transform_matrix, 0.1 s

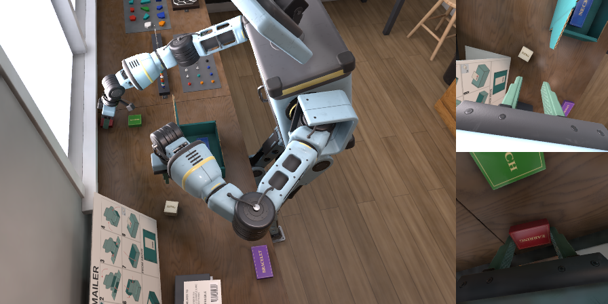R 711 -243 19, 34 -4 -94, 15 99 1, 63. L 456 234 246, 1 0 -100, -100 0 -1, 36. Base. Camera 433 839 1252, -13 -55 -82, -98 19 3
right matrix: -0.929 0.148 0.341 0.711 0.142 0.989 -0.042 -0.243 -0.343 0.010 -0.939 0.019; gripper: 0.063
left matrix: -0.002 -1.000 0.005 0.456 -1.000 0.002 0.002 0.234 -0.002 -0.005 -1.000 0.246; gripper: 0.036
base: 0.000 0.000 0.000

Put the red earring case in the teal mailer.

right matrix: -0.928 0.148 0.342 0.702 0.142 0.989 -0.043 -0.244 -0.344 0.009 -0.939 0.026; gripper: 0.055
left matrix: -0.002 -1.000 0.005 0.456 -1.000 0.002 0.003 0.234 -0.003 -0.005 -1.000 0.246
